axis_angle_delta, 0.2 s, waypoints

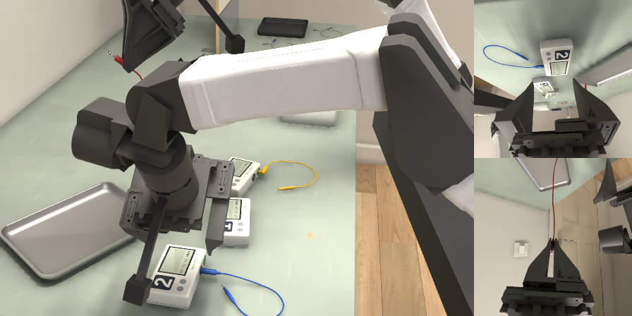R 592 -42 278, 72 34 -60, -39 92 6, 7. L 518 94 81, -5 -56 -83, 99 -12 2, 75. Camera 430 650 542, 2 -86 -51, -100 -3 1

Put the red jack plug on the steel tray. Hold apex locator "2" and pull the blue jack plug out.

right position: 3.8 0.5 -1.9; rotation: -0.39 -0.82 0.42 3.4; gripper: 0.0
left position: 0.9 1.8 -0.3; rotation: -0.14 0.39 -0.91 0.9
